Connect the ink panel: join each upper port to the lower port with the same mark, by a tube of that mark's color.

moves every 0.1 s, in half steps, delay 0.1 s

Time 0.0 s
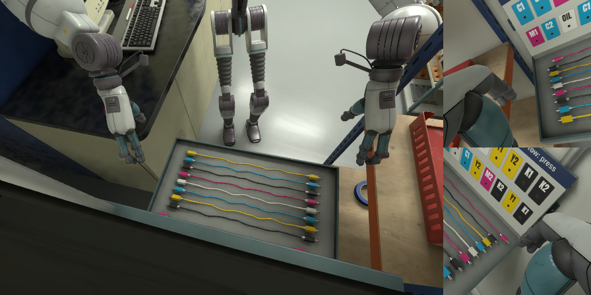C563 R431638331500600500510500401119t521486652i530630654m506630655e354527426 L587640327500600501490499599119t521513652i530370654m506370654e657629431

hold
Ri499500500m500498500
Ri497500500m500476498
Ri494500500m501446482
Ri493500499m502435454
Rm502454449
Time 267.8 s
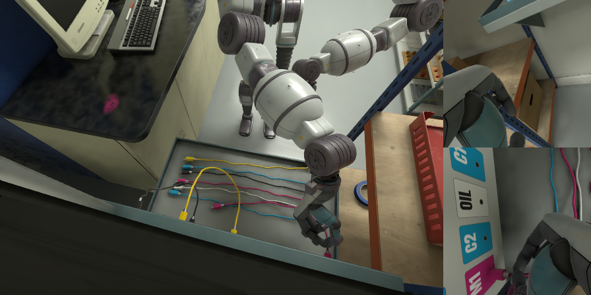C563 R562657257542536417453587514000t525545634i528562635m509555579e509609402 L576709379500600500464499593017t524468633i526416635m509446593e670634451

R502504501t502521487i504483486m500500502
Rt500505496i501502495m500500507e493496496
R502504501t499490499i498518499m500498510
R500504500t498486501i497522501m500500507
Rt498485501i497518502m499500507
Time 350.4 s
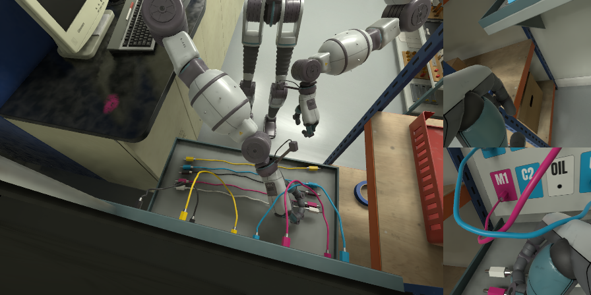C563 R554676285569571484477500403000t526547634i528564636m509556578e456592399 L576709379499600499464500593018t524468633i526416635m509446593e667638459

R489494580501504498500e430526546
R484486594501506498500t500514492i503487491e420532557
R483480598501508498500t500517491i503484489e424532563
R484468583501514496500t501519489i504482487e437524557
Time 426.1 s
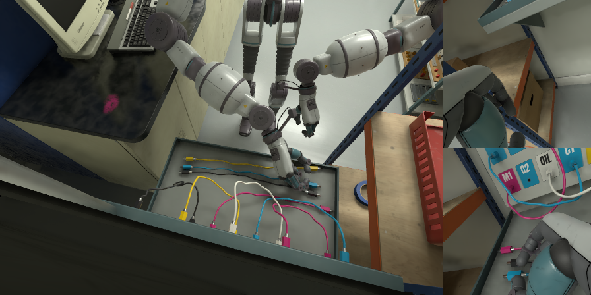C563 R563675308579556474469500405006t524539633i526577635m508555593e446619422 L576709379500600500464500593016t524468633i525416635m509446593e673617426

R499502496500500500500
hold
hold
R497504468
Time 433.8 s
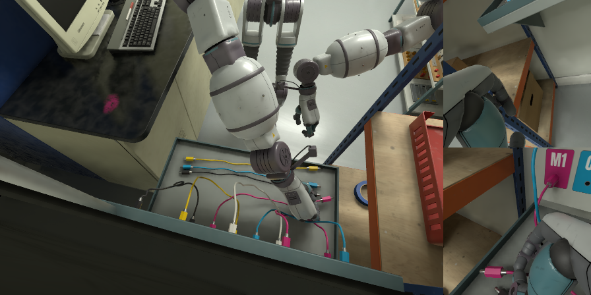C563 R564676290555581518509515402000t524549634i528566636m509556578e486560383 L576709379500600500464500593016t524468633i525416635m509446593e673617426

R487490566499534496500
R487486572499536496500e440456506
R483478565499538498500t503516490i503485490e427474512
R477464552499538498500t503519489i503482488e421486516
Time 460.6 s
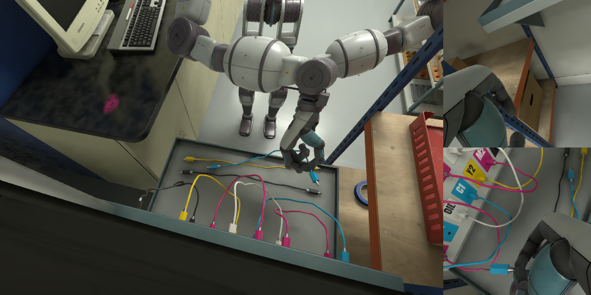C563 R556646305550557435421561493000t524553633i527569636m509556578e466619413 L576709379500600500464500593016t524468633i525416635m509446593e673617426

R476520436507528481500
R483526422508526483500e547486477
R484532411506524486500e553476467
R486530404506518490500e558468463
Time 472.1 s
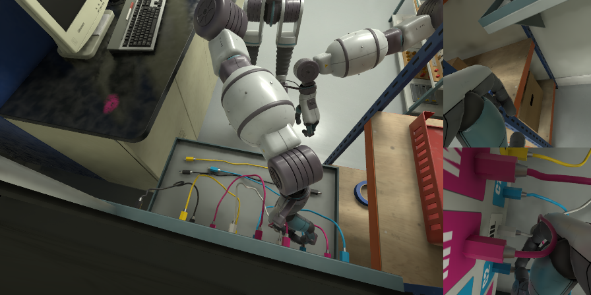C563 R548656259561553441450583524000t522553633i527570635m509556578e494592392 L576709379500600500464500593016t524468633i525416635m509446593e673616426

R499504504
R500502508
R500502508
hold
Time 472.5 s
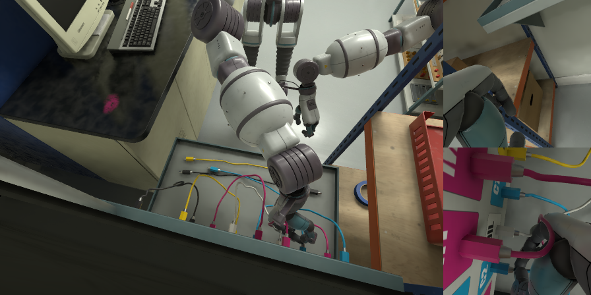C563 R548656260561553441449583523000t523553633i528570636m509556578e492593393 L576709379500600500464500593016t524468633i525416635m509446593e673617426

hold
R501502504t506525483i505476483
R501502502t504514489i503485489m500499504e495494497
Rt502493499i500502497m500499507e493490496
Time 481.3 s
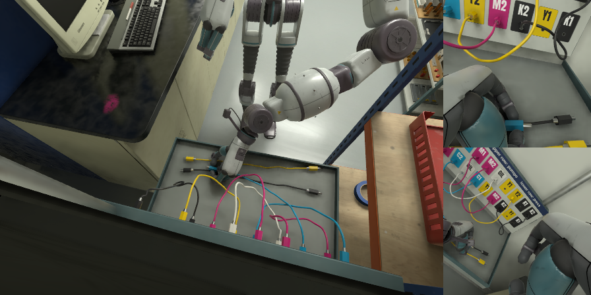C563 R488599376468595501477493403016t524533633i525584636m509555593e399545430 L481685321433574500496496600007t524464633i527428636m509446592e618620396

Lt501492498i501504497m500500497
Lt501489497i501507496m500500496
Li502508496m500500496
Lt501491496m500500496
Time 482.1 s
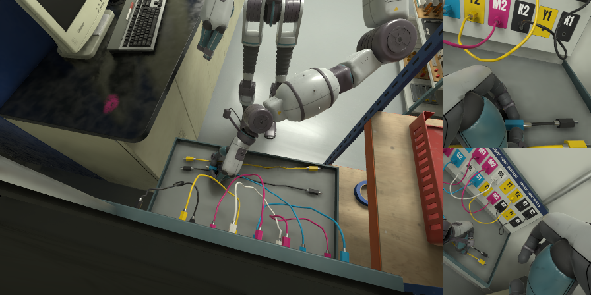C563 R488599376468595501477493403016t524533633i525584636m509555593e399545430 L481685321432574500496496600003t524461633i528429635m509446585e619620396

L501496502m500500496
L501488504
L504486513
L507492525m500499498
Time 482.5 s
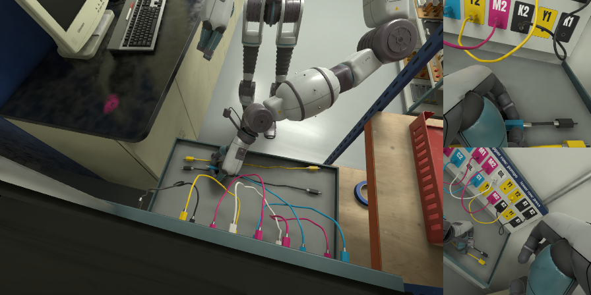C563 R488599376468595501477493403016t524533633i525584636m509555593e399545430 L481684322432574500496496600003t524461633i527429635m509446580e619620396

L507506527e514504506
L504512515e507504504
L501510504e501502502
Le501502502
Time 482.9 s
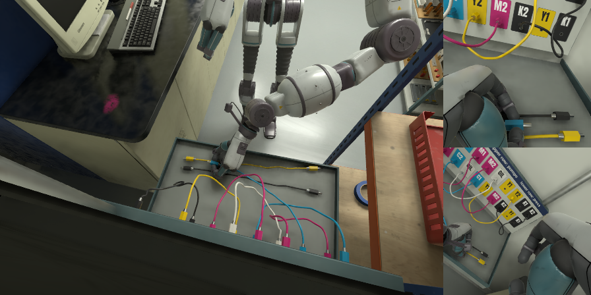C563 R488599376468595501477493403016t524533633i525584636m509555593e399545430 L483684326432574500496497600004t524461633i527429635m509445578e622621397

hold
hold
Lt500491497
Lt500493498i501506497m500500503
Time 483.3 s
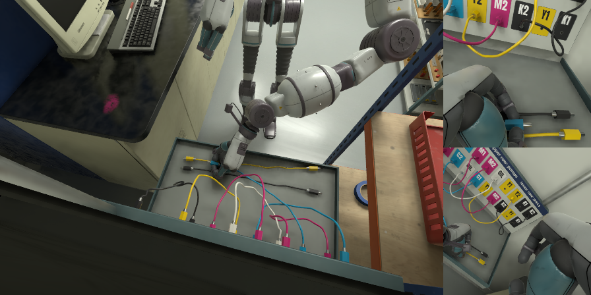C563 R488599376468595501477493403016t524533633i525584636m509555593e399545430 L483685326432574500496496600004t525461633i527429635m509445578e622621397

Lt500496499i500500499m500501507
Lt499499500i499495500m500503510
Lt499500501i499494500m500501510
Lm500499509
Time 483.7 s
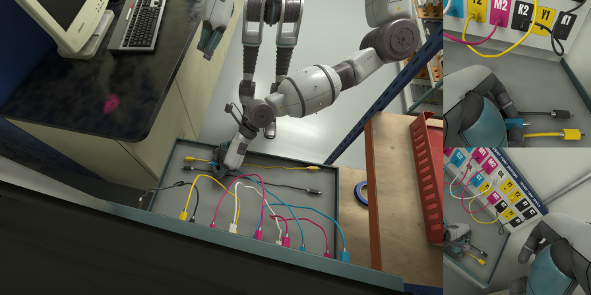C563 R488599376468595501477493403016t524533633i525584636m509555593e399545430 L483685326432574500496496600004t525460633i527425635m509447587e622621397

Lt499501501m499498507
Lm499498505
L500502500
L502492499t499501500i500501500
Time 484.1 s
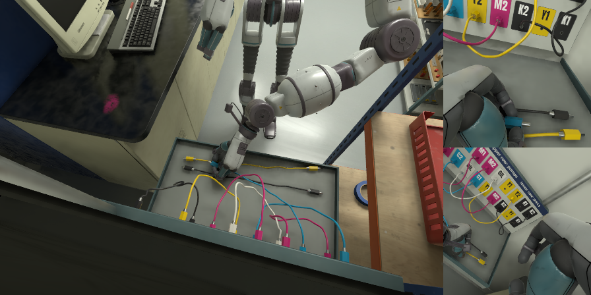C563 R488599376468595501477493403016t524533633i525584636m509555593e399545430 L483684326432574500496496600007t525460633i526422636m508445595e622621397

L506480500m500500501
L528474496497496503500m501500499
L555476495495490505500m501500498
L568488498495488505500m500501497e556512530
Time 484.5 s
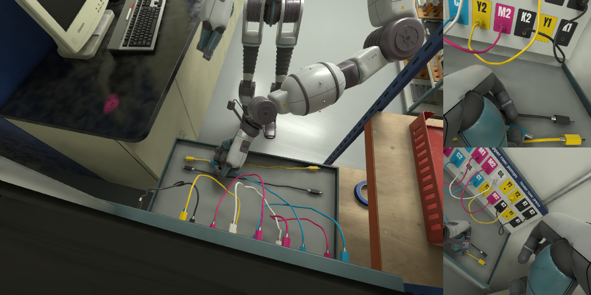C563 R488599376468595501477493403016t524533633i525584636m509555593e399545430 L486680326432573498494498600007t524461633i526423636m509445595e625620398

L560492498495490505500e549510526
L537496498497494503500
hold
hold
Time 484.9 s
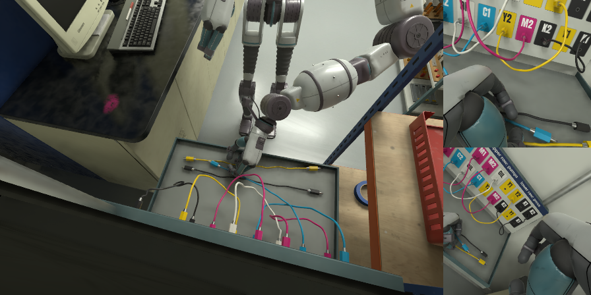C563 R488600376468595501477493403016t524533633i525584636m509555593e399545430 L497679325430571492488500599007t524461633i526423636m508446593e635623403

hold
hold
hold
L492508492500502500500
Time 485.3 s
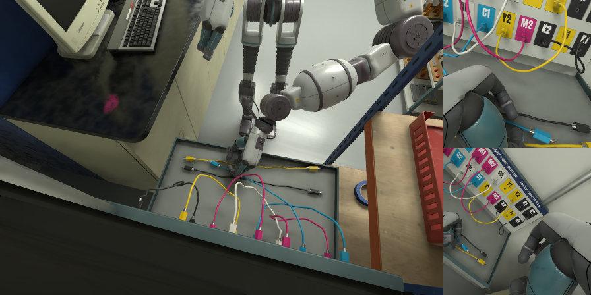C563 R488599376468595501477493403016t524533633i525584636m509555593e399545430 L497679325430571492488500599007t524461633i526423636m508446593e635623403

L479518485500506500500
L472528481500508500500
L476532480500508500500
L484530488
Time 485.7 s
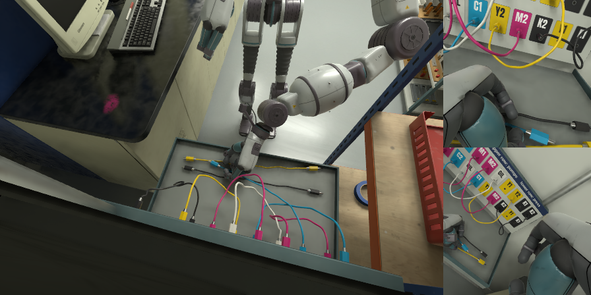C563 R488599376468595501477493403016t524533633i525584636m509555593e399545430 L492683322430571495492500600007t524461633i526423636m508446593e631623402

L497522497500502500500
L501518502t500499500
Lm500499501
L501516502
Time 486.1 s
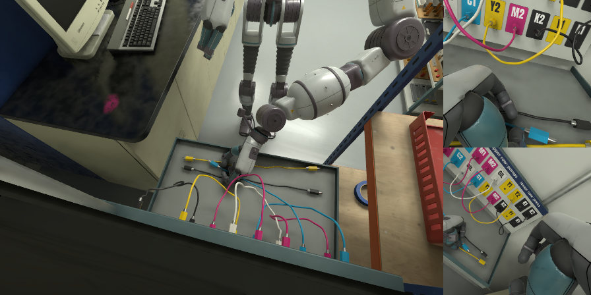C563 R488599377468595501477493403016t524533633i525584636m509555593e399545430 L491685321430571496494501600006t525461633i526423636m508446592e627623401

hold
L501514502t498500501
L501502502e503496497
L506488498m501500501
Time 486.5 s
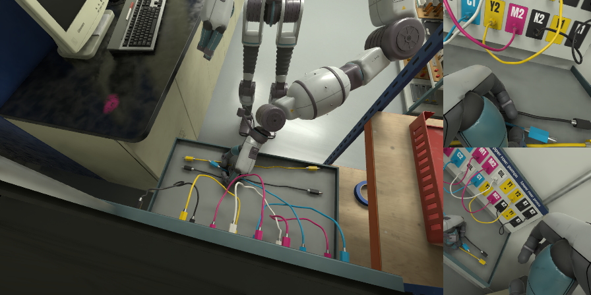C563 R488600377468595501477493403016t524533633i525584636m509555593e399546430 L491685321430571496494501600006t525460633i526423636m508445593e628623401

L530470490t498501501
L555456483
L567456479t500501500e562460491
L560470485m499500500
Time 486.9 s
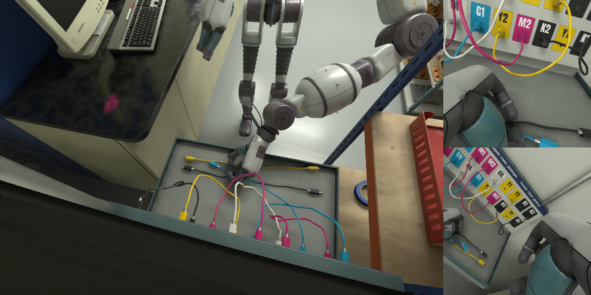C563 R488599376468595501477493403016t524533633i525584636m509555593e399545430 L498679319430571495494500600006t523460634i526423636m509446593e634619399

L537488492
L512496497
hold
hold
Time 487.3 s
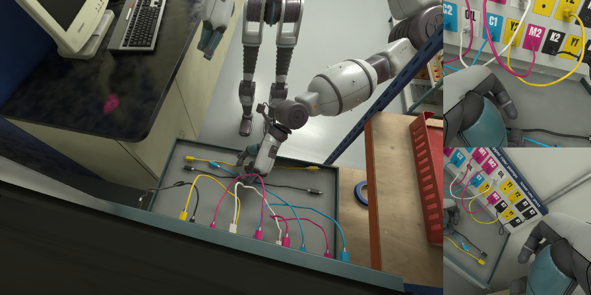C563 R488599376468595501477493403016t524533633i525584636m509555593e399545430 L505676317430571496494500600007t523461634i526423636m508446593e641614399

L487510504
L471518508500502500500
L451526511
L443530512500502500500e449520497
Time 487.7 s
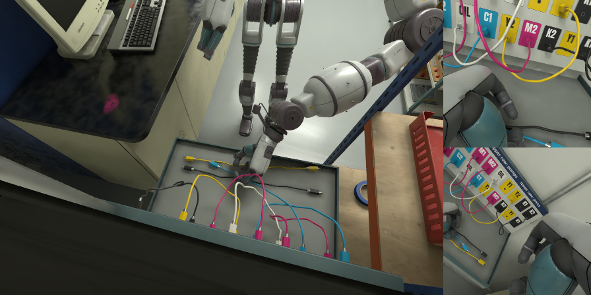C563 R488599376468595501477493403016t524533633i525584636m509555593e399545430 L501678318430571497495500600007t523461634i526423636m508446593e638616399

L445536513500502500500
L459536509500502500500
L477530506500502500500
L493522504
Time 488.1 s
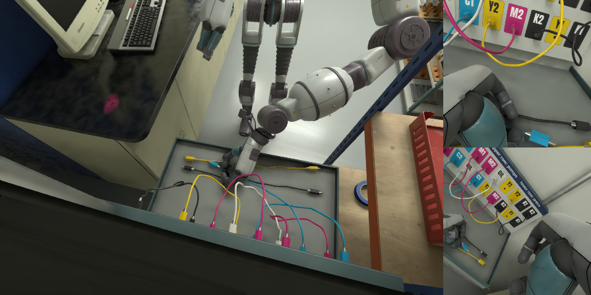C563 R488599376468595501477493403016t524533633i525584636m509555593e399545430 L491685320429571498497500600006t524461634i526423635m508446593e629620399

L501520502
hold
Lm501500500
Li500499500
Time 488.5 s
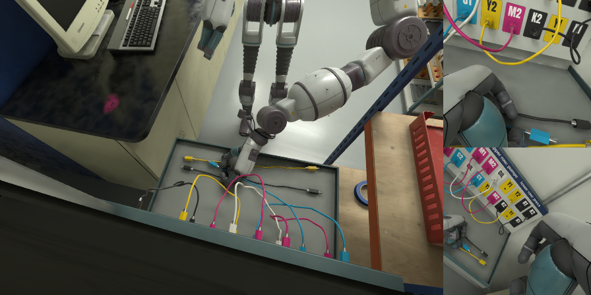C563 R488600377468595501477493403016t524533633i525584636m509555593e399545430 L491685320429571498497500600006t525461633i527423635m508446593e627621399

Lt500499500i500501500
Lt499495500i500504501
Li500504501
Li500504500
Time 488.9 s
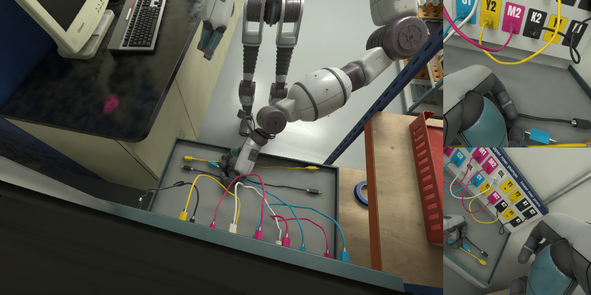C563 R488600377468595501477493403016t524533633i525584636m509555593e399546430 L490685320430571498498501600003t525459633i527425635m509445593e627621399

Lt499497500i501505500
Lt499497500i501505500
L501516502i501505500
Lt498496500i500505500
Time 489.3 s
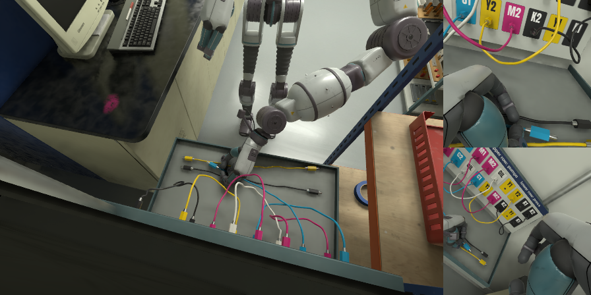C563 R488600377468595501477493403016t524533633i525584636m509555593e399546430 L490685320430571498497501600000t526456633i527430635m509445593e627621399

Lt498496500i500505500
Lt498496500i500505500
Lt498499500i501505499
Li500501499
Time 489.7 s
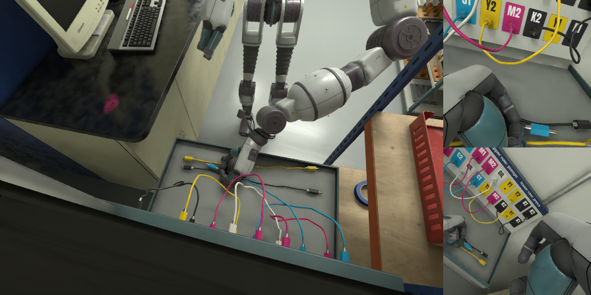C563 R488599377468595501477493403016t524533633i525584636m509555593e399545430 L490685320430571498497501600000t526453634i528434636m509445593e627621399

Lt500490495i502510494m500500498
Lt501480489i504518488m500500496
Lt503474483i506524482
Lm500500496
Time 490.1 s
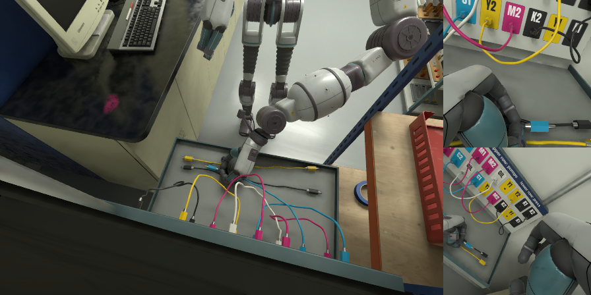C563 R488599377468595501477493403016t524533633i525584636m509555593e399545430 L490685320430571498497500600000t526453633i528435635m509445590e627621399

L501506502m500500496
L501494502t503474483m500500496
L500480500m500500496
L500468500i506524482m500500496e510484491
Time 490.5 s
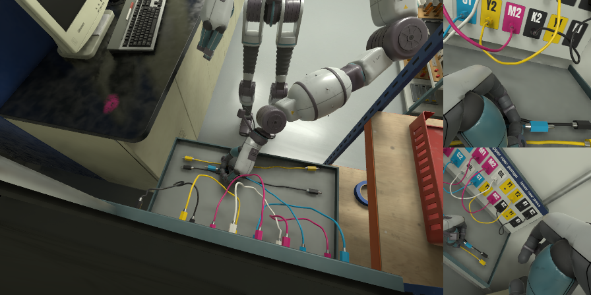C563 R488600376468595501477493403016t524533633i525584636m509555593e399546430 L490684321430571498497500600000t526452633i528435635m509445585e627621399

L500472500t503474483m500500496
Lm500500496
Lm500499497
Lt503473482i506525481
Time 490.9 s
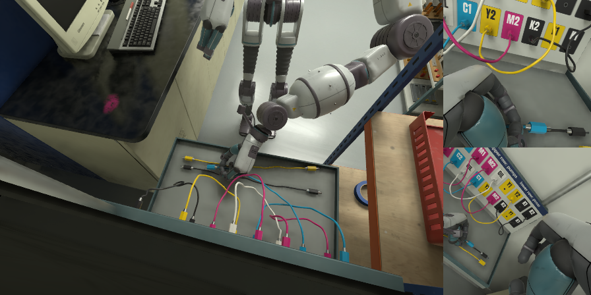C563 R488599376468595501477493403016t524533633i525584636m509555593e399545430 L490680321429571498497500600000t526452634i528435636m509445580e629619398

hold
hold
hold
L502504501
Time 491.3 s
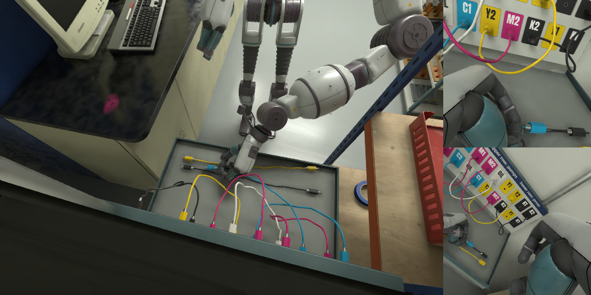C563 R488599376468595501477493403016t524533633i525584636m509555593e399545430 L490680320429571498497500600000t526452634i528435636m509444579e629619398

Li506525480
hold
hold
hold
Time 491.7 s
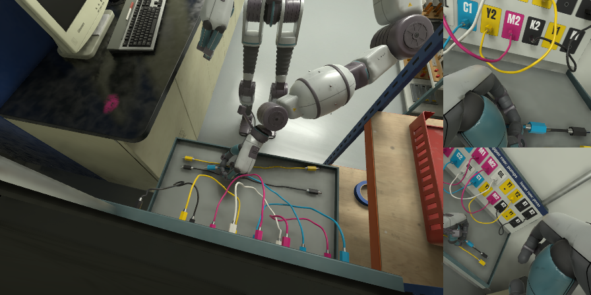C563 R488599376468595501477493403016t524533633i525584636m509555593e399545430 L491680320429571498497500600000t526452634i528435636m509444579e629619398

hold
L508494508500494500500
L519482516501488502500
L539464520499480502500
L554444514499472504500e545518535
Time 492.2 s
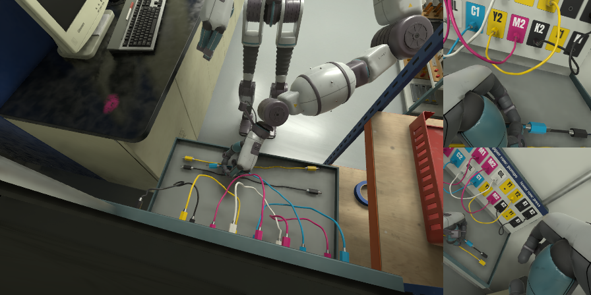C563 R488599376468595501477493403016t524533633i525584636m509555593e399545430 L493678322429570494491500600000t526452634i528435636m509444579e631620400

L568432504499466504500e548510530
L575424492499464504500e544504525
L577422487499462504500e539502520
L577420485499462504500e533498516
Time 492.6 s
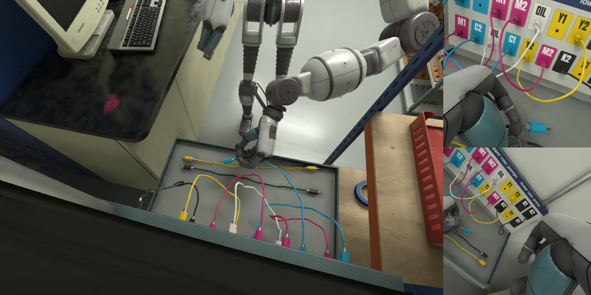C563 R488599376468595501477493403016t524533633i525584636m509555593e399545430 L508663322431568476468500595000t526452634i528435636m509444579e641623406

L577420485499462504500e528496511
L577420485499464504500e523494508
L577422485499464504500e518492503
L576420483499462504500e512492499
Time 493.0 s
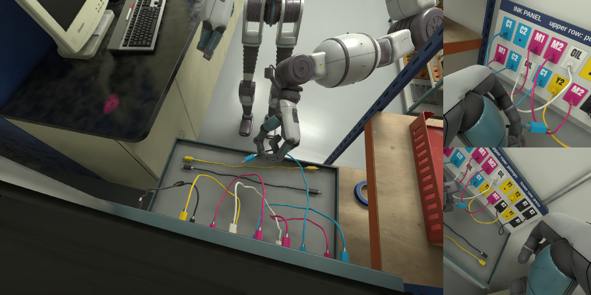C563 R488599376468595501477493403016t524533633i525584636m509555593e399545430 L525646318437566458444499583000t526452634i528435636m509444579e647622409

L573424480499462504500e505492495
L569432473499462504500e495492491
L556452455499462502500e477496484
L543474436499460502500e456502475
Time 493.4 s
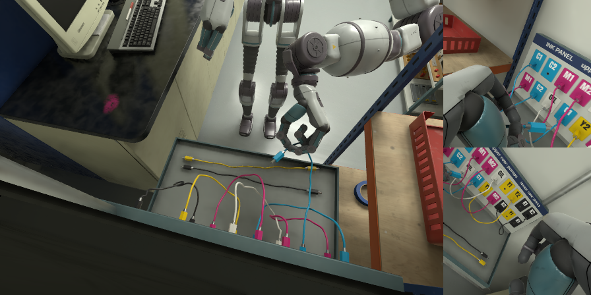C563 R488599376468595501477493403016t524533633i525584636m509555593e399545430 L540630313448563442424497565000t526452634i528435636m509444579e649620409

L530498419501460504500e436506470
L520508405499458504500e422504466
L516514400499458504500e413500462
L514516401499458504500e408496461
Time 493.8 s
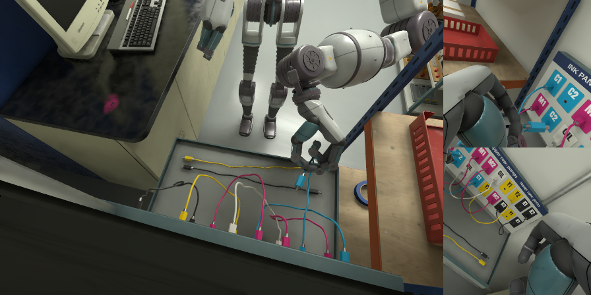C563 R488599376468595501477493403016t524533633i525584636m509555593e399545430 L547630295464561430409495541000t526452634i528435636m509444579e638621403

L512516408499462502500e411490462
L505512414499468502500e415482463
L499514428499476502500e425482469
L492514442498482501500e437484474
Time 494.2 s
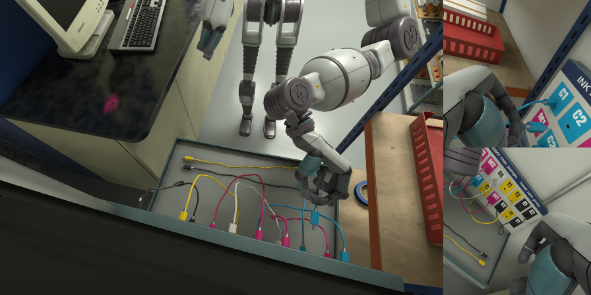C563 R488599376468595501477493403016t524533633i525584636m509555593e399545430 L550633277481561423402492518000t526452634i528435636m509444579e621619396

L491510459498490501500e453486482
L493504475500494500500
L497500488
hold
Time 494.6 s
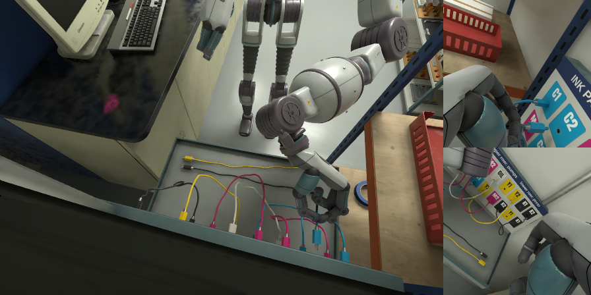C563 R488599376468595501477493403016t524533633i525584636m509555593e399545430 L549634269486560421401492511000t526452634i528435636m509444579e611616392

hold
hold
hold
hold
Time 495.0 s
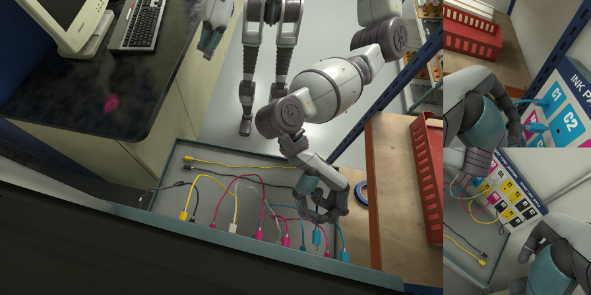C563 R488599376468595501477493403016t524533633i525584636m509555593e399545430 L549635269487560421401492511000t526452634i528435636m509444579e610616391

hold
L498498499
hold
hold
hold
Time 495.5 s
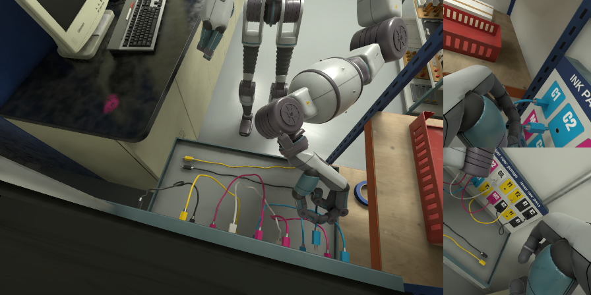C563 R488599376468595501477493403016t524533633i525584636m509555593e399545430 L549634269487560421401492511000t526452634i528435636m509444579e610615391

L496500493492506502500
L492498486488510503500
L494500485490508503500
L497498490
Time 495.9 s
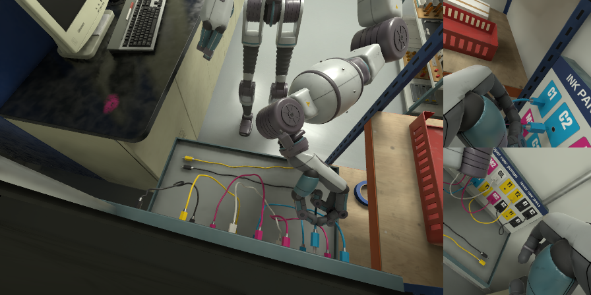C563 R488600376468595501477493403016t524533633i525584636m509555593e399545430 L548634267483557419401492515000t526452634i528435636m509444579e611616392

L500502494
L500504494
L502506493
L502504493
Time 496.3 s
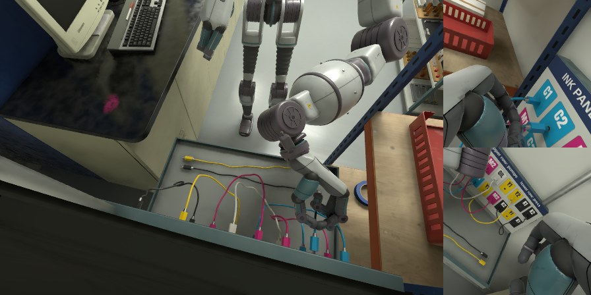C563 R488599376468595501477493403016t524533633i525584636m509555593e399545430 L548634265482555419402491516000t526452634i528435636m509444579e611616392

L501502496
L499500496
L499500496
hold
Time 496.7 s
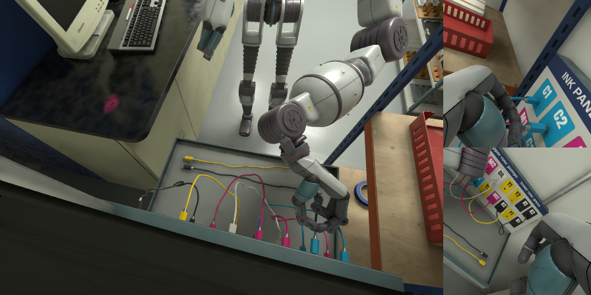C563 R488599376468595501477493403016t524533633i525584636m509555593e399545430 L548635264482555419402491516000t526452634i528435636m509444579e610616391

hold
hold
L499500498
L498500492
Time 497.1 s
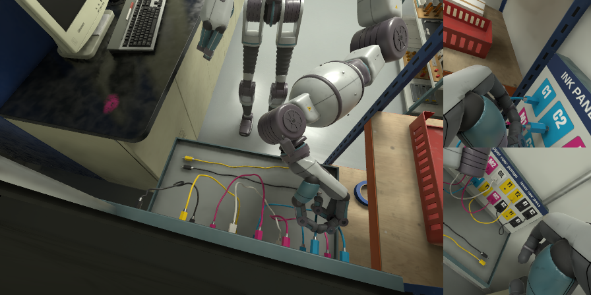C563 R488599376468595501477493403016t524533633i525584636m509555593e399545430 L548635264482555419402491516000t526452634i528435636m509444579e610616391

L496500487
L496500487
L496502487
L496502487
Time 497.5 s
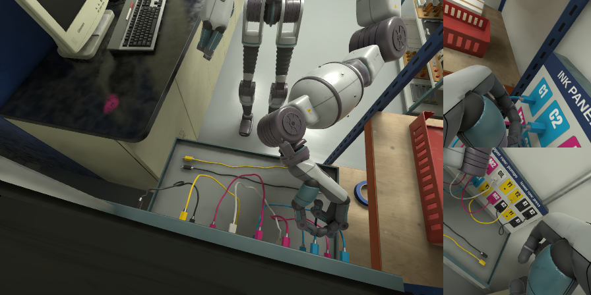C563 R488599376468595501477493403016t524533633i525584636m509555593e399545430 L547635262482555419402491516000t526452634i528435636m509444579e608615390

L498500484
L497500480
L494502479
L494500479
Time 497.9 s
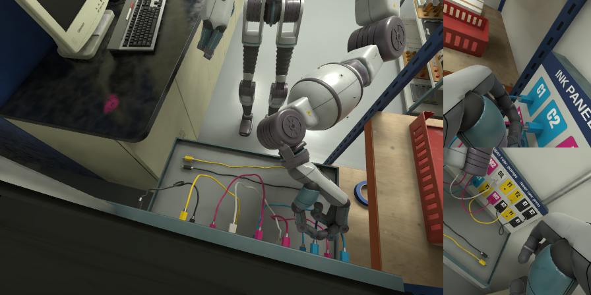C563 R488599377468595500477493403016t524533633i525584636m509555593e399545430 L547635260482555419402491516000t526452634i528435636m509444579e607614390

L494500479
L493498475
L491498474
L490500472
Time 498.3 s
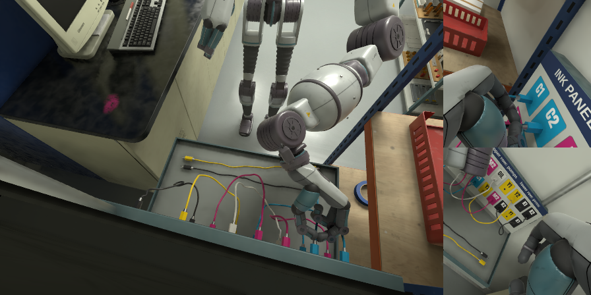C563 R488599377468595500477493403016t524533633i525584636m509555593e399545430 L547635259482555418402491516000t526452633i528435636m509444579e606614390

hold
L492502471i506526481
Lt503474483
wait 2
L491502474
L492502479
L494502485
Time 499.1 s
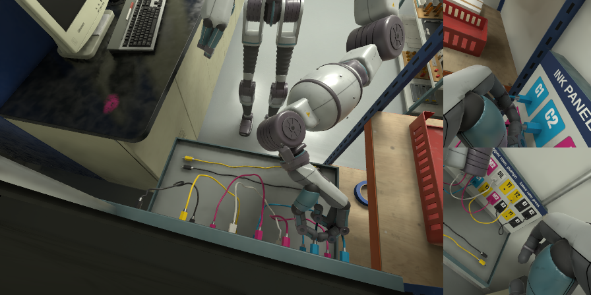C563 R488599377468595500477493403016t524533633i525584636m509555593e399545430 L547635259482554418402491516000t526451633i528435635m509444579e606614390

L495502491
L496502495
L498500499
L498502501
